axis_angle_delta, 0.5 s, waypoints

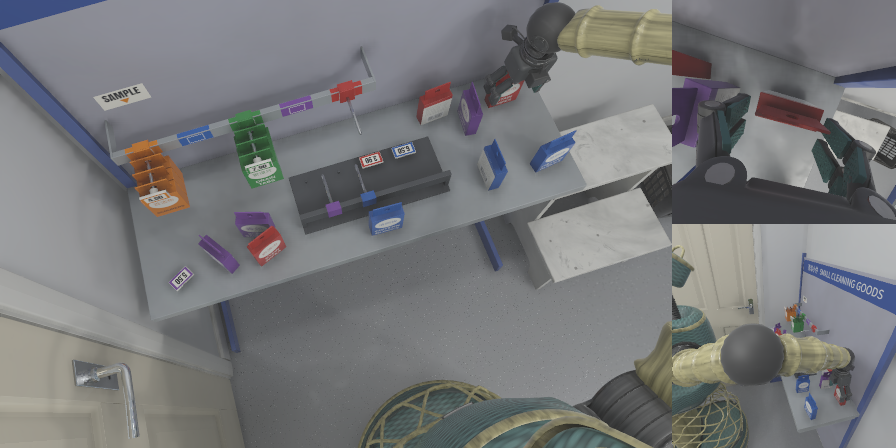R 739 -459 80, 14 -2 -99, -13 -99 0, 90. Camera 257 143 1115, 33 -10 -94, -43 -90 -5

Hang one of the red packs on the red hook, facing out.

position: 0.0 0.1 -0.1; rotation: 0.11 -0.04 0.99 0.5; gripper: 6.7
